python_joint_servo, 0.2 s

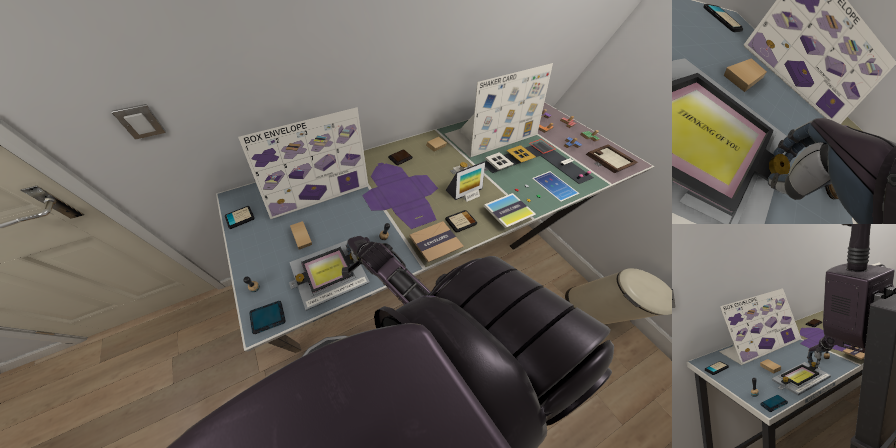R joints -20 21 -4 115 2 -59 28, 352 -232 39, 0 1 -100, 98 -20 0, 19, tips 12 24 104, 21 56 106, 5 56 106, -8 34 51, -17 33 46. Torso joints 864. Base. Head -29 57. Camera 110 -35 711, 48 -26 -84, -48 -88 0
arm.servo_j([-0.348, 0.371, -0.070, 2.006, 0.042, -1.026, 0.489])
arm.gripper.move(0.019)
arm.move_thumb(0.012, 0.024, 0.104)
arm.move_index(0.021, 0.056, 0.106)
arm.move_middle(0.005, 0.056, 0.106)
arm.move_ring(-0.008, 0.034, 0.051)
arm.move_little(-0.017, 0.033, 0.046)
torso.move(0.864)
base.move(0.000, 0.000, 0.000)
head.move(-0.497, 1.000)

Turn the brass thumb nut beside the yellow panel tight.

arm.servo_j([-0.350, 0.431, -0.098, 1.998, 0.076, -0.991, 0.488])
arm.gripper.move(0.024)
arm.move_thumb(0.011, 0.021, 0.104)
arm.move_index(0.021, 0.059, 0.106)
arm.move_middle(0.006, 0.061, 0.106)
arm.move_ring(-0.008, 0.034, 0.052)
arm.move_little(-0.017, 0.033, 0.047)
torso.move(0.865)
